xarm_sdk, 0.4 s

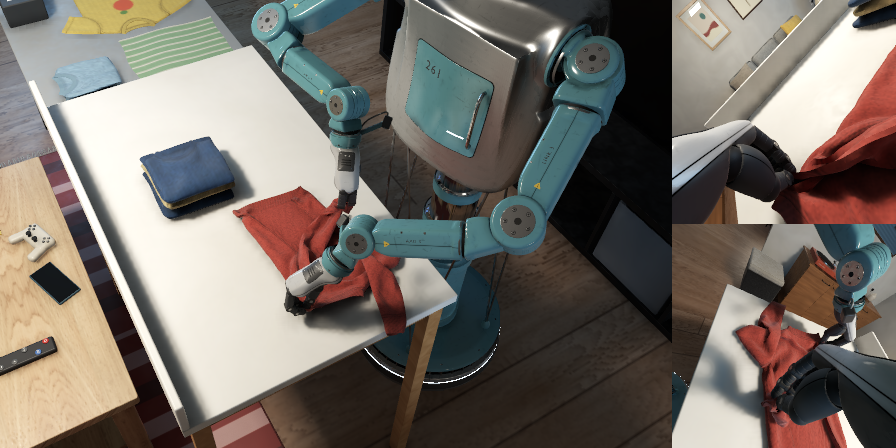R 321 -67 85, -14 -14 -98, 71 67 -19, 0, tips 11 49 120, 22 55 124, 4 55 125. L 548 58 27, -1 0 -100, -93 36 0, 0, tips 13 -48 121, 21 -55 125, 5 -57 125. Base. Camera 1027 643 1171, -45 -47 -76, -75 66 3
right.set_servo_cartesian([320.7, -67.0, 84.6, -168.8, 0.5, 133.4])
right.set_gripper_position(0)
right.move_thumb(11.4, 49.0, 120.5)
right.move_index(22.2, 54.7, 124.5)
right.move_middle(3.6, 55.5, 125.0)
left.set_servo_cartesian([548.5, 57.8, 26.8, 179.7, -0.3, -111.0])
left.set_gripper_position(0)
left.move_thumb(13.0, -47.5, 120.9)
left.move_index(20.9, -54.9, 124.5)
left.move_middle(5.1, -56.5, 125.2)
base.move(0.0, 0.0, 0.0)

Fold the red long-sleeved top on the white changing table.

right.set_servo_cartesian([327.1, -85.4, 92.6, -170.0, 0.9, 121.9])
right.move_thumb(19.4, 75.0, 104.4)
right.move_index(19.2, 31.9, 112.4)
right.move_middle(4.4, 44.1, 118.4)
left.move_thumb(19.5, -75.2, 104.7)
left.move_index(19.6, -32.4, 113.2)
left.move_middle(5.0, -43.8, 118.3)
base.move(0.2, 0.2, 0.0)
